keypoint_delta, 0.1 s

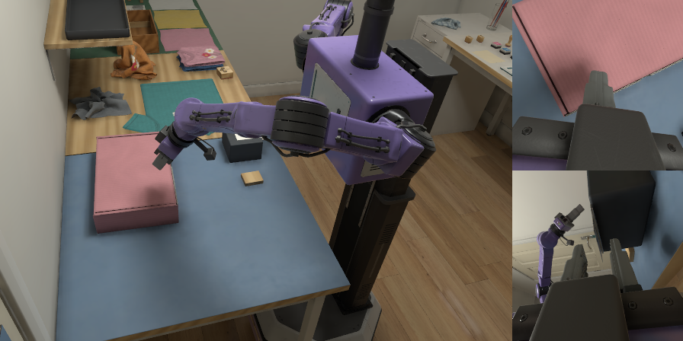R 113 821 1210, -77 0 -64, 0 100 0, 32. L -204 738 883, -49 85 18, 35 0 94, 0. Base. Camera 896, 5 64 76, 100 -7 0

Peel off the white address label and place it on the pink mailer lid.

R488500490499505501499496501 L500500500500500500500500500 B500500500
